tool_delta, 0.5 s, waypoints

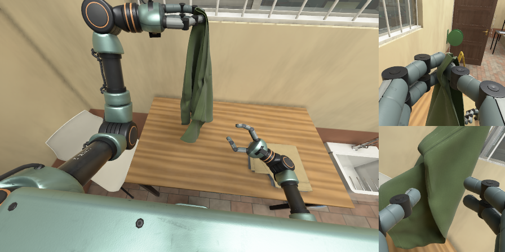R 197 512 310, -81 -25 53, 57 -57 59, 50, tips 0 -34 145, 12 33 147, -12 33 147. L 22 138 438, 99 3 13, 13 0 -99, 0, tips 0 7 146, 12 -4 147, -12 -4 147. Base. Camera 831, 0 83 56, 100 0 0

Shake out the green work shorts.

R503495509486497464501t500499500i500500500m500500500 L505502518509500500500t500475485i500520489m500520489 B499500500
